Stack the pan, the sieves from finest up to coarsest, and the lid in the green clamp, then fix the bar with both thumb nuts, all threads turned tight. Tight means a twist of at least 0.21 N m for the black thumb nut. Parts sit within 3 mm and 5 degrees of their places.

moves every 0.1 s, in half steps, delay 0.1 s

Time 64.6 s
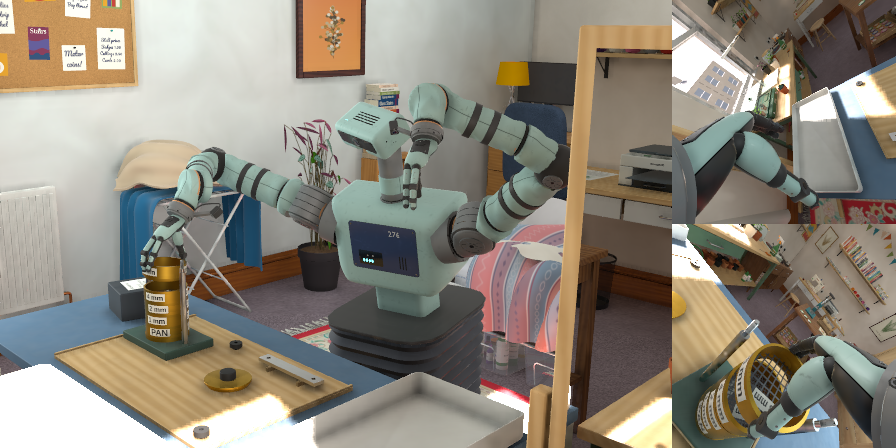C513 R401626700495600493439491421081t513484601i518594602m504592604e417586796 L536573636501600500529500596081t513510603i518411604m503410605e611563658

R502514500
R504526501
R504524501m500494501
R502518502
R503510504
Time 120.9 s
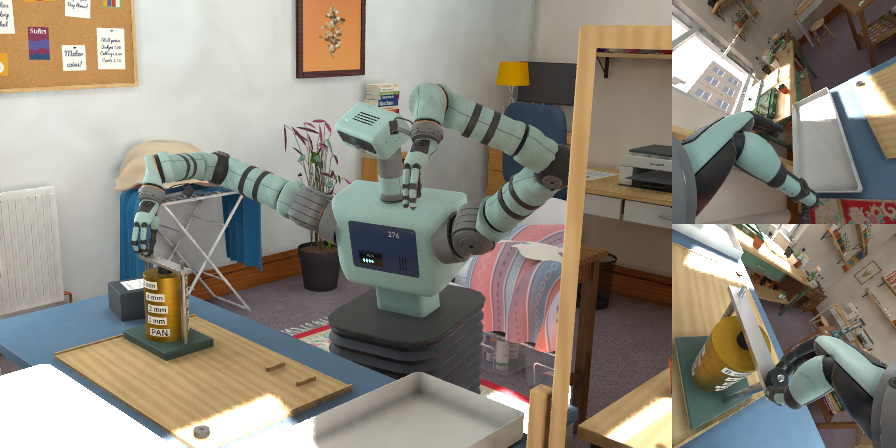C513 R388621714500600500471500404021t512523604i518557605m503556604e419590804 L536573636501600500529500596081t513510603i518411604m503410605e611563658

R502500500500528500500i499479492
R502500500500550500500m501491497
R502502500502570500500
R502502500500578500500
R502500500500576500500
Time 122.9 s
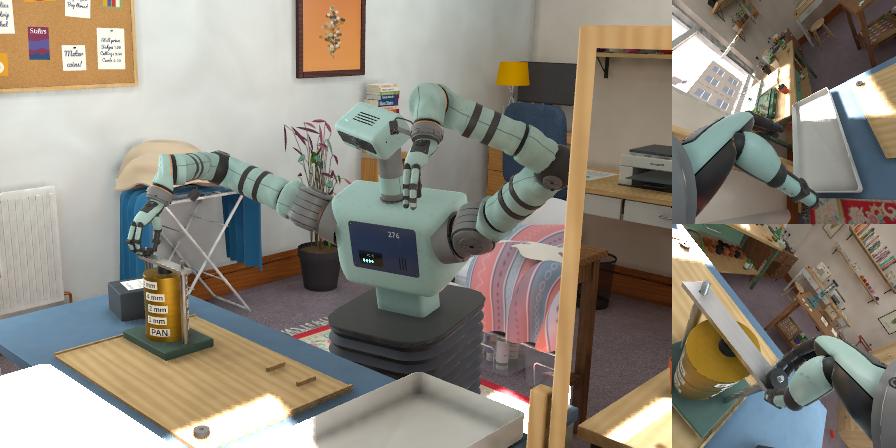C513 R388621714500600501441500419031t512517604i517562605m503561605e419589804 L536573636500600500529500596081t513510603i518411604m503410605e611563658

R502502502498474500500t501499500i501500500m500501501
Rt501500500
R502500500500498500500i500499500
hold
R502502502
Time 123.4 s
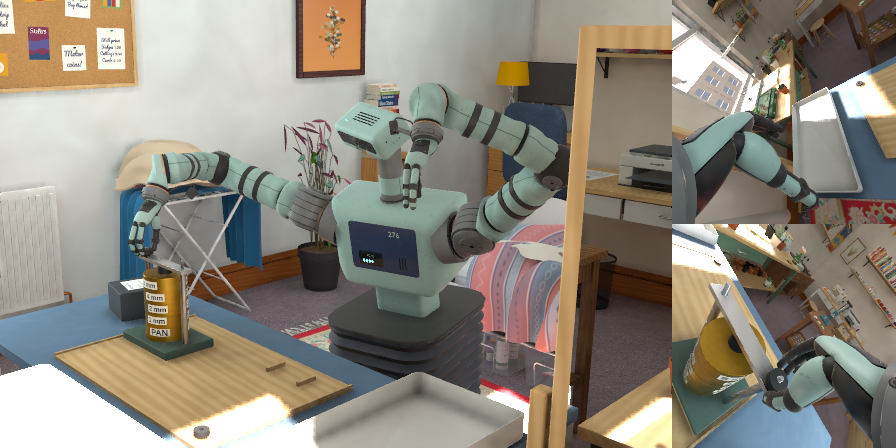C513 R388621713500600500455500411035t513515604i518563605m503563605e419590805 L536573636501600500529500596081t513510603i518411604m503410605e611563658

Rt500502500i500498500m500497500
Rt500508500i500493500m500492500
Rt500505500i500495500m500496500
Rt501512498i500493499m500496499
Rt502522493i500486496m500494497
Rt503531487i499480493m500490496
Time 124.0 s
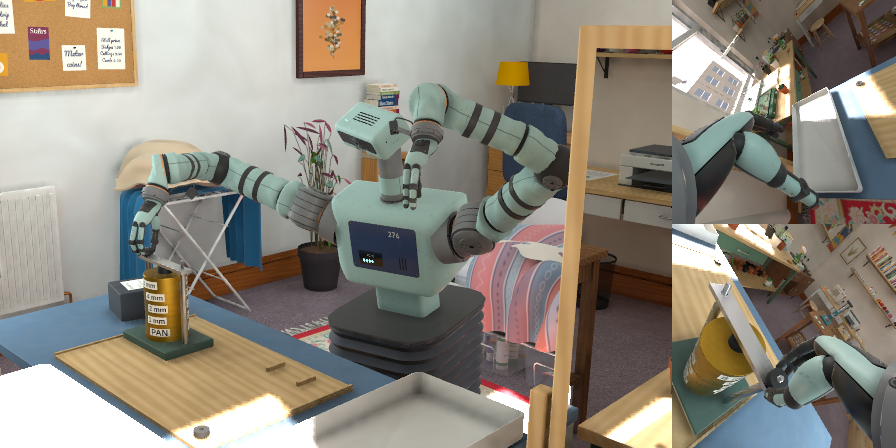C513 R388621714500600500455500411025t513521604i518558605m503558605e419590805 L536573636501600500529500596081t513510603i518411604m503410605e611563658

R502500500500502500500
R500500500500512500500t503530487i499479492m501489496
R500500500500528500500m501489496
R500502502500560500500
R502502502502590500500
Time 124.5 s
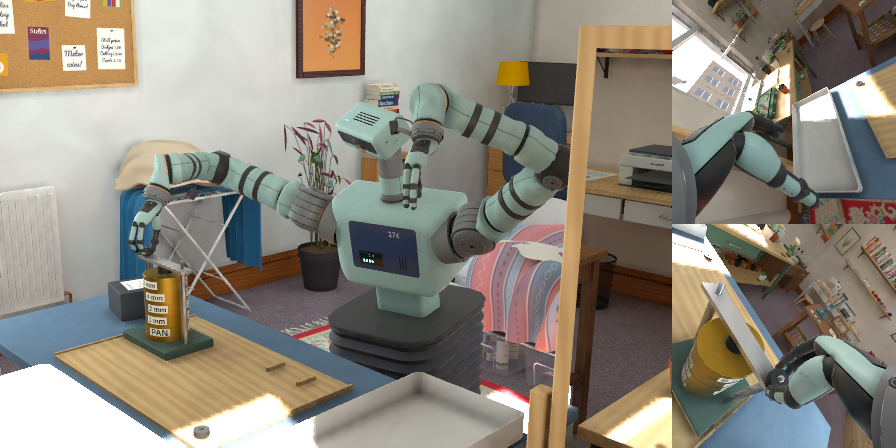C513 R388621714500600500446500416021t513523604i519556605m503556605e419590804 L536573636500600500529500596081t513510603i518411604m503410605e611563658

R502500502500604500500
R502500500500602502500e484472434
R502500502500568502500
R500500502500526502500
hold
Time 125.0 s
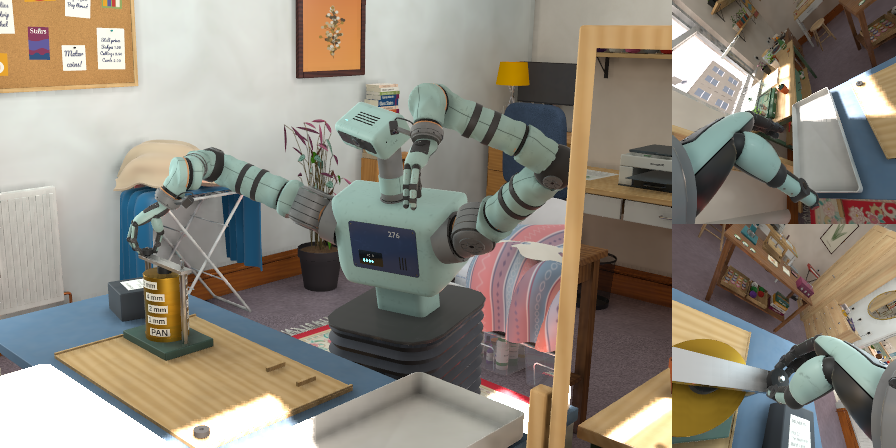C513 R388621713500600500402500482021t512523604i519556605m503557605e416585793 L536573635501600500529500596081t513510603i518411604m503410605e611563658

hold
R501500504500490500500t504525491i498484495m501490497
R503500504500480500500t501510497i499494498m500496499
R503500504500472500500t499500500i500501500m500501500
R500500502500464500500t499499500m500501500
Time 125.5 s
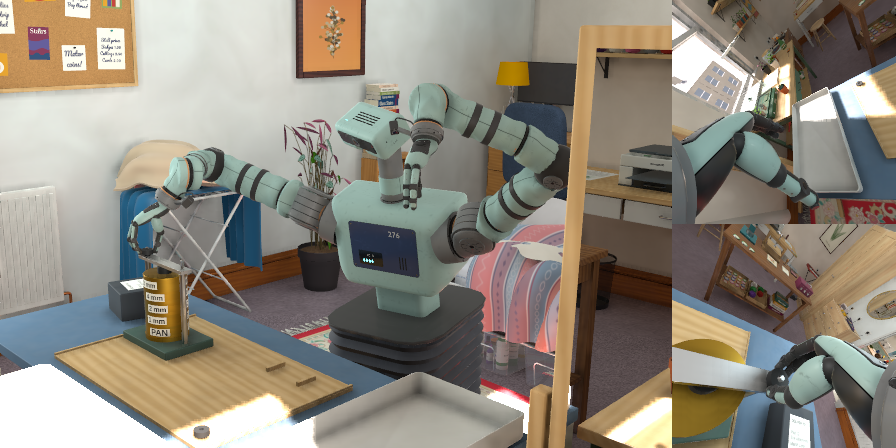C513 R388621713500600500403500477021t512523604i519556605m504557605e416586794 L536573636500600500529500596081t513510603i518411604m503410605e611563658

R502502502500448500500t499499500i500501500m500502500
R502502502500436500500t499499500i500502500m500503500
R500502502500430500500t498495500i500505500m500506500
R500502502498432500500t499494500i500505500
R500500502498458500500t500496500i499503500m500502500
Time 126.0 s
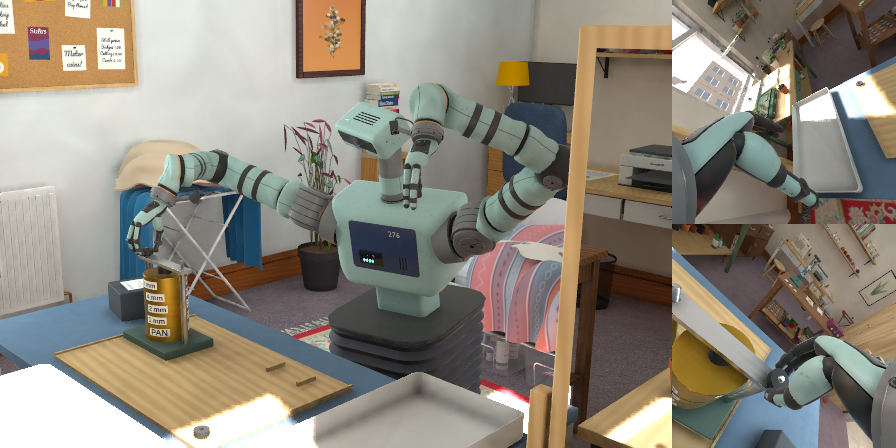C513 R388621714500600501426501433029t512519604i519560605m503561605e419589802 L536573636500600500529500596081t513510603i518411604m503410605e611563658

hold
Rt501500500
hold
Rt501504500i500498500m500497500
Rt500509500i500492500m500492500
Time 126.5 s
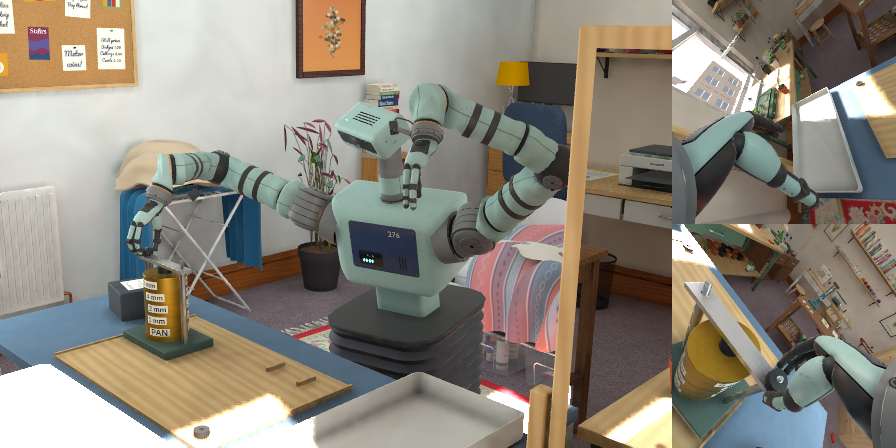C513 R388621714500600500440500420035t512516604i518563605m503563605e419589804 L536573636501600500529500596081t513510603i518411604m503410605e611563658

R502502502500498500500t500503500i500497500m500499500
Rt501513497i499492498m500496498
Rt502524492i499485495m500493497
Rt503532487i499480493m500489496
R502500500500504500500t503530487
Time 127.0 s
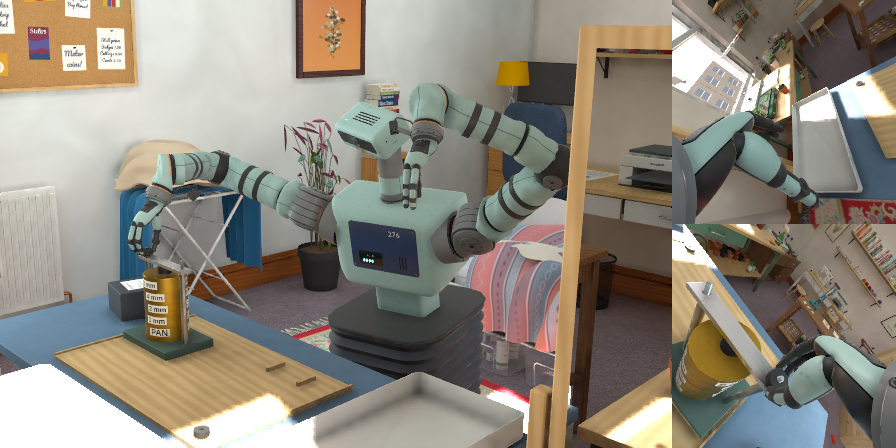C513 R388621714500600500440500420023t513522604i518558605m503558604e419589804 L536573636501600500529500596081t513510603i518411604m503410605e611563658

R500500500500514500500t503530487i499479493m501490497
R500502502500528500500t504530487i499480493
R500502502500552500500
R500502502500572500500
R500502502500578500500
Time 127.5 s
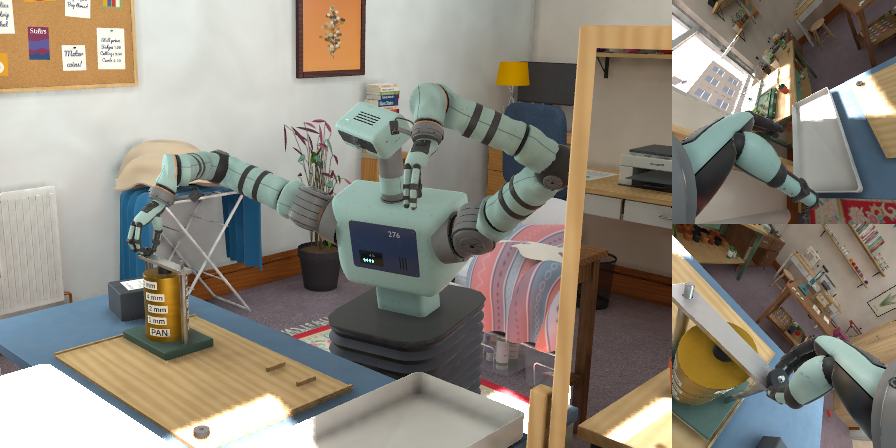C513 R388621714501600500423501436021t511523604i518557605m503557605e418589802 L536573636500600500529500596081t513510603i518411604m503410605e611563658

R500502502500574502500e488478447
R500500502500546502500t508523491i499485495m500492497
R500500502t510524491i498485495
R501500504500504500500t512527489i498483494m500490497
Rt512530487i498481493m500489496
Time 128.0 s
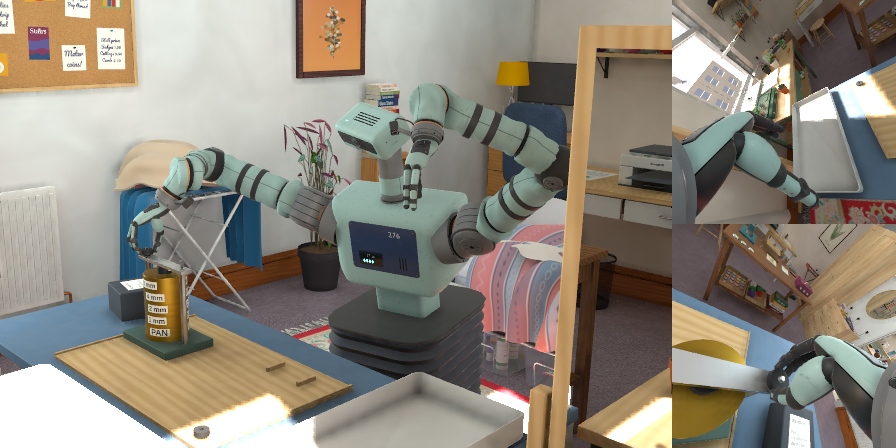C513 R388621713500600500402500480020t507524604i519556605m504557605e416586794 L536573635500600500529500596081t513510603i518411604m503410605e611563658

hold
R500502502500498500500t509524491i498485495m500492497
R500502502500490500500t503508498i499495499m500498499
R502500502500482500500t500499500i499501500m500501500
R501502504500474500500t500499500i500501500m500502500
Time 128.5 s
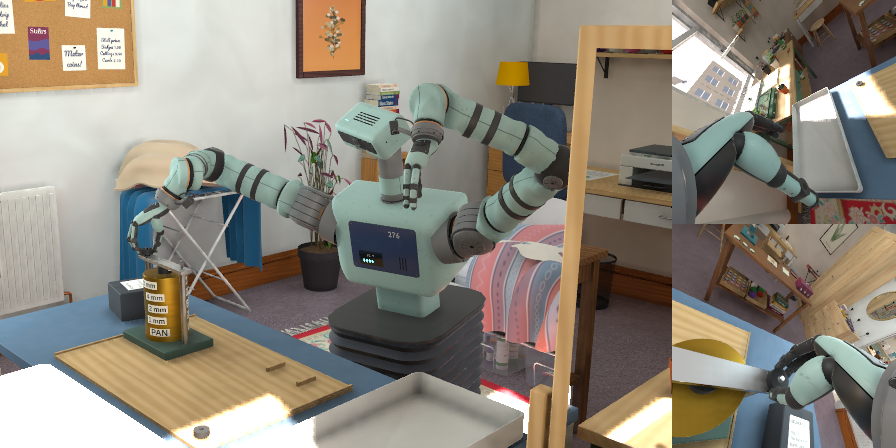C513 R388621713500600500403500477021t508523604i519556605m503557605e416586794 L536573636500600500529500596081t513510603i518411604m503410605e611563658

R501502504500462500500t500499500i500502500m500502500
R502502502500442498500t500499500i500502500m500503500
R502502502500420498500t500494500i500505500m500505500
R502502502500410500500t502493500i499506500
R500500502498410500500t503495500i499503500m500502500
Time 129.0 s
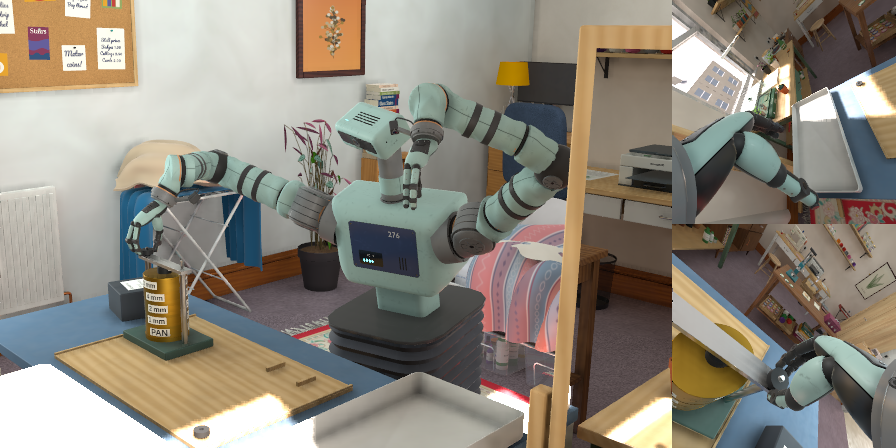C513 R388621714501600501424501435028t509519604i519560605m503561605e418589802 L536573636500600500529500596081t513510603i518411604m503410605e611563658

R500500500498410498500t503499500i499500500
R502500500498416498500t502501500
R502500500496448501500
R502500500498482500500
Rt501500500
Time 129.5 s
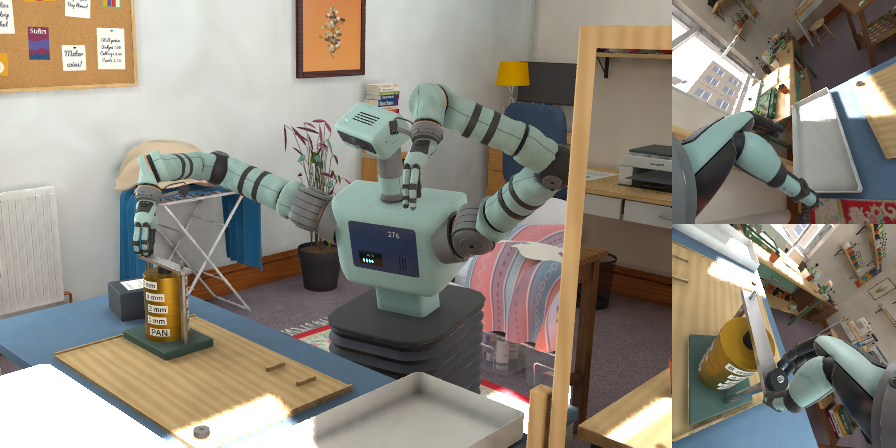C513 R388621713500600500487500401035t512516604i518563605m503563605e419589803 L536573636501600500529500596081t513510603i518411604m503410605e611563658

hold
Rt501502500i500497500m500498500
Rt500508500i500492500m500492500
Rt500504500i500496500m500497500
Rt501509499i500495499m500498500
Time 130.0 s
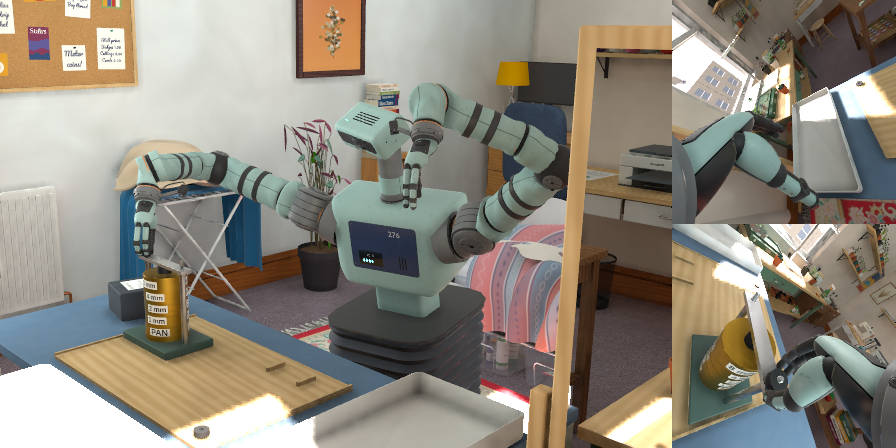C513 R388621714500600500488500401030t513518604i518560605m503560605e419589803 L536573636500600500529500596081t513510603i518411604m503410605e611563658

Rt502518495i499489497m500496499
Rt502519494i499488496m500495498
R502500500500502500500t501514496i499491498m500497499
R502500500500514500500t501517495i499489497m501497499
R502500500500530500500t502520493i499487496m501496498
R500502502500552500500t503523492i499486495m500494498
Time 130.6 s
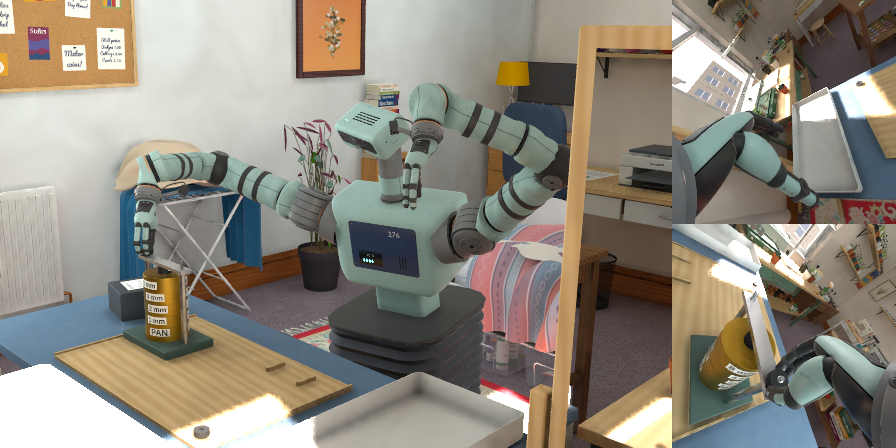C513 R388621714500600500484500401022t512522604i518556605m503557605e419589803 L536573636501600500529500596081t513510603i518411604m503410605e611563658

R500502502500570500500t505526490i499484494m500493497
R500500502500580502500t507528488i499482493m500491497
R498500502500576502500
R496500503498548500500t511528488m500490496
R500500502498518500500
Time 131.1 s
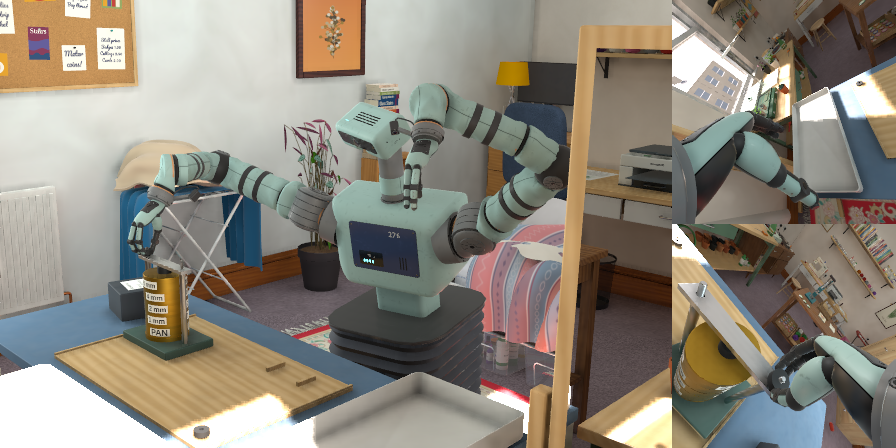C513 R388621713500600501430501429020t506524603i519555605m503557604e419589803 L536573636500600500529500596081t513510603i518411604m503410605e611563658

R500500502
Rt514527488m500492497
R500500502500500500500t511521493i498487495m500494498
R500500502500492500500t504508499i499495499m500498500
R500500502500482500500t500499500i500501500m500501500
R500500502500472500500t500499500m500501500
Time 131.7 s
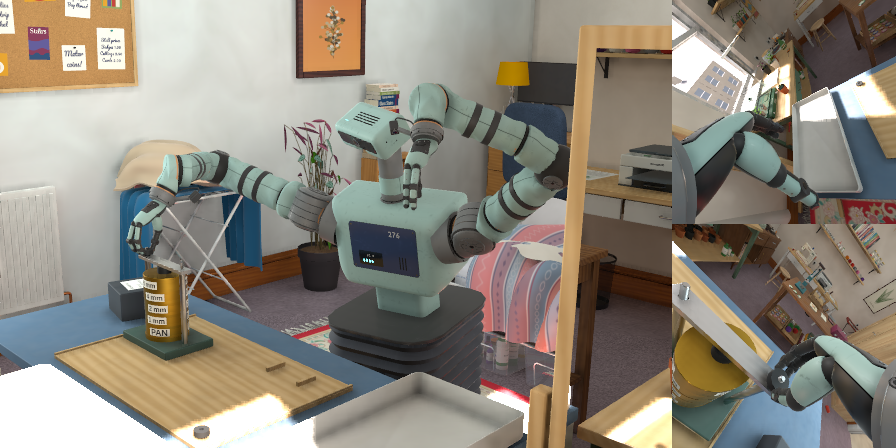C513 R388621713500600500427500432020t505523603i519555605m503557604e419589803 L536573636500600500529500596081t513510603i518411604m503410605e611563658

R500500502500466500500t500499500i500502500m500502500
R502502502500462500500t500499500i500502500m500503500
R502502502500458500500t501495500i500505500m500505500
R502502502500456500500t504494500i499506500
R502502500500460500500t506495501m501502501
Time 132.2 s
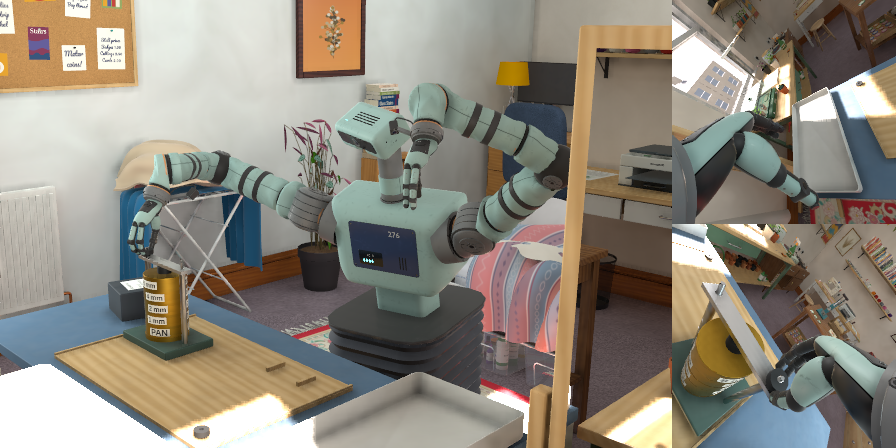C513 R388621714500600500453500412028t506520604i519560605m503560604e419589804 L536573636500600500529500596081t513510603i518411604m503410605e611563658

R502500500500476500500t505498501i499501501
R502500502
Rt502501500
Ri500499500
Rt501504500i500495500m500497500
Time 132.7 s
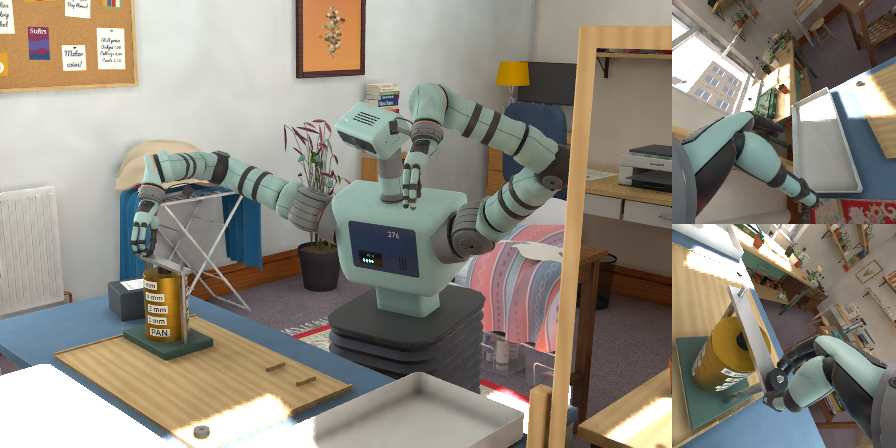C513 R388621714500600500471500404035t512516604i518563606m504562605e419589804 L536573636501600500529500596081t513510603i518411604m503410605e611563658

Rt500509500i500493499m500495500
Rt500510500i500493499m500495500
Rt500504500i500494500m500495500
Rt500498500i500499500m500495500
Rt501507498i499496499m500498499
Rt502521494i499488496m500495498
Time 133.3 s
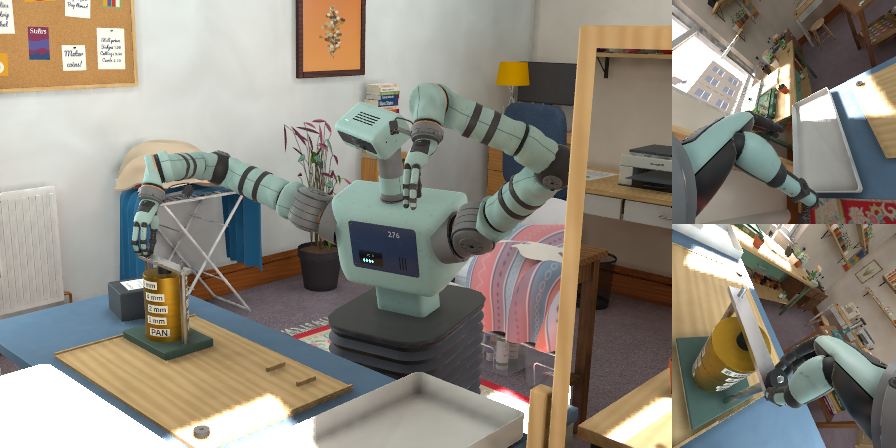C513 R388621714500600500471500404025t512520605i518558606m504557606e419589804 L536573636501600500529500596081t513510603i518411604m503410605e611563658

Rt504532487i499481493m500491496
R502500502500502500500t504533486i499479492m500490496
R502502500500512500500t504533486i499479492m500488496
R502502500500528500500t503532486m500488495
R500500500500550500500
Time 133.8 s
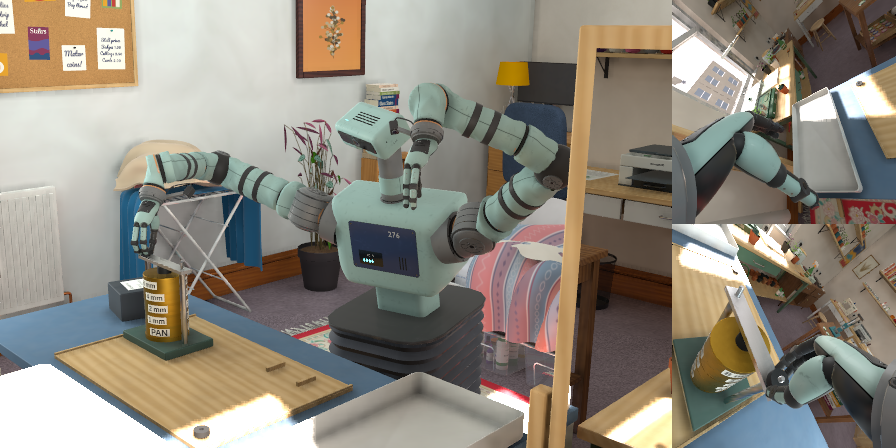C513 R388621714500600500464501407021t512523604i519555605m503557605e419589804 L536573636500600500529500596081t513510603i518411604m503410605e611563658

R500502502500566500500t506532485m501488495
R500502502500572500500t507530488i497483494m501489496
R498500502500568502500t511530487i497483493
R497500505498544502500t514530487i497483493m501487495
Rt515529488m501489495
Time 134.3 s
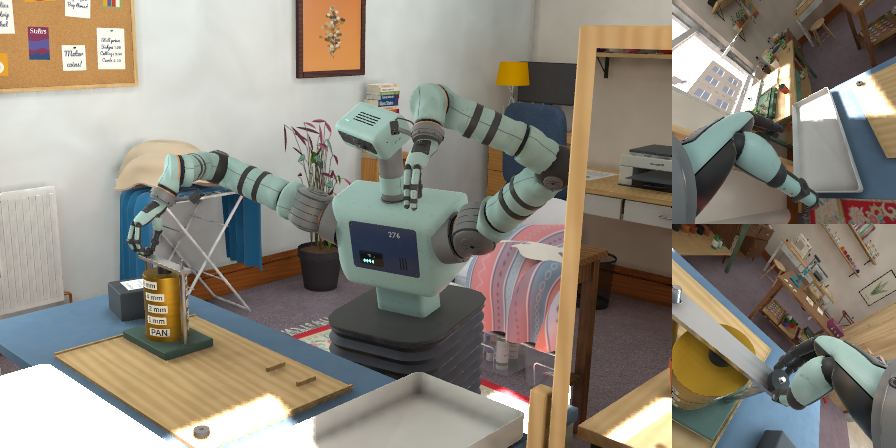C513 R388621713500600500419500441019t504524603i520554605m503557605e418589801 L536573635500600500529500596081t513510603i518411604m503410605e611563658

R501500504500504500500t517528489i497484494
Rt517527489i496485494m499490496
Rt517527489m499490496
R501500504500500500500t513521493i498488496m500492497
R501500504500492500500t505507499i500495499m501498499
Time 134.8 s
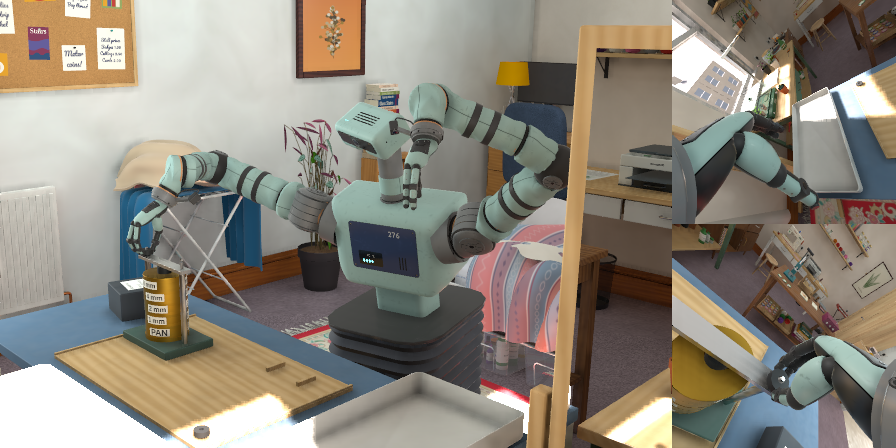C513 R388621713500600500418500443019t505524604i519555605m503556605e418589801 L536573636500600500529500596081t513510603i518411604m503410605e611563658

R500500502502482500500t499500500i501500500m501501500
R502502502502472500500t499499500i501501500m501502500
R502502502500466500500t499499500i500501500m500502500
R502502502500464500500t500498500i500501500m500502500
R500502502500464500500t501494500i500505500m500506500
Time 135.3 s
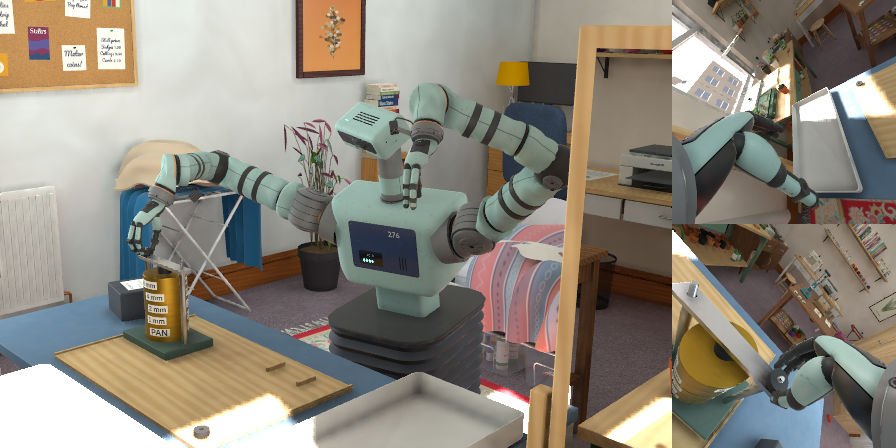C513 R388621714500600501433500426024t504521604i521557605m504559605e419589803 L536573636500600500529500596081t513510603i518411604m503410605e611563658

R502502502498464498500t505492500i499507500m500506500
R502500502498466498500t506495500i498506500m499504500
R502500502500480500500t506499500i498502500m499500500
hold
Ri499499500
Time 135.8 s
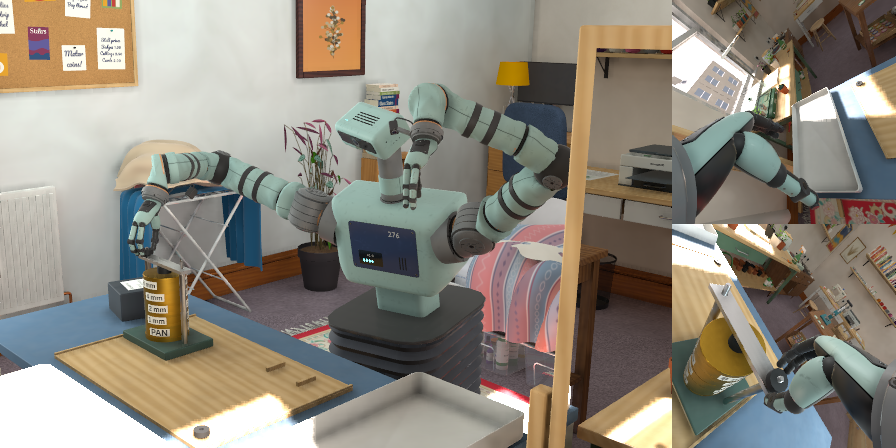C513 R388621714500600500455500411036t511515604i519564605m504564605e419589805 L536573636501600500529500596081t513510603i518411604m503410605e611563658

Rt501501500
Rt501502500i499497500m500497500
Rt501508500i500491500m500492500
Rt501503500i500497500m500498500
Rt501513498i500491498m500496499
Rt502523493i499485495m500494497
Rt504531487i499479492m500490496
